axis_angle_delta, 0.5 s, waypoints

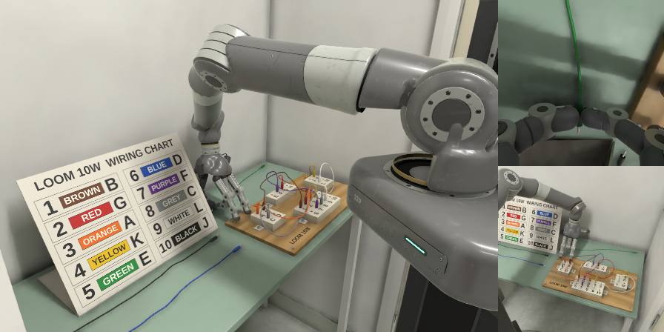R 286 -578 19, -1 21 -98, -68 71 16, 1, tips 0 -14 158, 30 96 176, 0 10 161, -30 95 176. Base. Camera 464 377 562, -27 -88 -38, -96 29 1

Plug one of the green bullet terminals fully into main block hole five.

position: 0.0 0.0 -0.7; gripper: 0.0; thumb: 0.0 0.4 -0.2; index: 0.0 -0.1 0.1; middle: 0.0 -0.7 -0.4; ring: 0.0 -0.1 0.0
base: 0.0 0.0 0.0
